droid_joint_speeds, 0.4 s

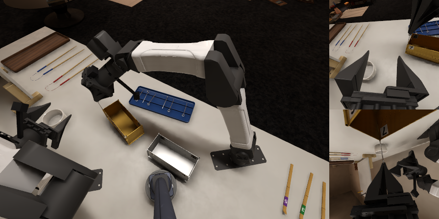R joints 56 30 76 28 60 -26, 308 191 937, -6 80 -59, -100 -8 -1, 2. L joints -60 -44 156 52 26 83, 264 312 950, 84 -34 -43, -51 -78 -37, 75. Camera -75 -1 1394, 55 -8 -83, -15 -99 0

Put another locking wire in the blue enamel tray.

[0.00, 0.00, -0.21, 0.19, 0.00, 0.00, 0.98, 0.00, 0.00, 0.00, 0.00, 0.00, 0.00, 0.00]
